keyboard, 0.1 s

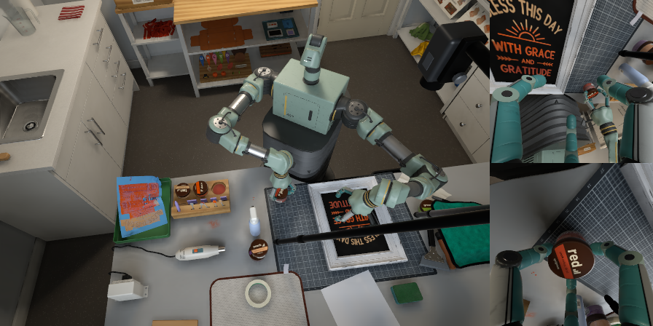R 83 1222 610, 1 100 -6, 34 -6 -94, 63, tips 0 -39 145, 34 20 145, -35 20 145. L 312 1061 449, -32 93 19, -62 -5 -78, 89, tips 0 52 147, 46 -26 147, -45 -26 147. Base. Camera 1280, -6 84 53, 100 7 0

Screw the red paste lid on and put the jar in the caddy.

R> d1 f1 i1 j1 x15
